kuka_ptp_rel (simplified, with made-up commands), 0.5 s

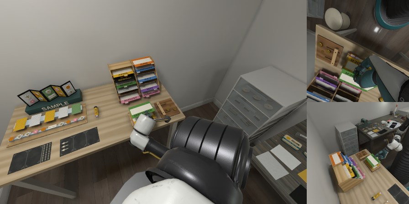R joints -20 15 122 -18 -79 -128, 331 -417 104, 67 -70 -24, -20 15 -97, 0, tips 15 39 124, 24 51 125, 6 52 125, -10 43 56, -22 42 51. Torso joints 459. Base. Head -55 48. Camera 34 -69 710, 39 -55 -74, -82 -58 0

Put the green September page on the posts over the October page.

PTP_REL {A1 -0.59, A2 0.29, A3 -0.91, A4 0.49, A5 1.22, A6 1.41}
